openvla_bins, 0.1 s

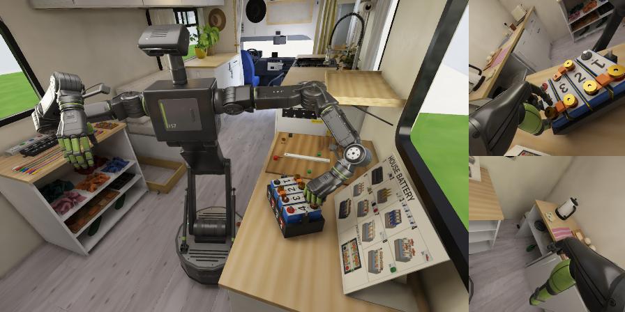R -455 -9 680, 6 83 56, 32 51 -79, 96, tips 15 -12 123, 21 106 124, 4 106 125, -13 107 122, -28 104 102. L 293 167 775, 6 83 56, 98 -14 10, 11, tips 7 -28 124, 25 -65 125, 7 -44 70, -10 -42 61, -21 -40 57. Base. Camera 726, -7 -83 -56

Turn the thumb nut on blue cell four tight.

128 128 128 128 128 128 255 128 128 128 128 128 128 128 128 128 128 128 128 128 128 128 128 128 128 128 128 128 37 128 126 128 128 130 128 128 128 128 128 128 128 128 128 128 128 128 128
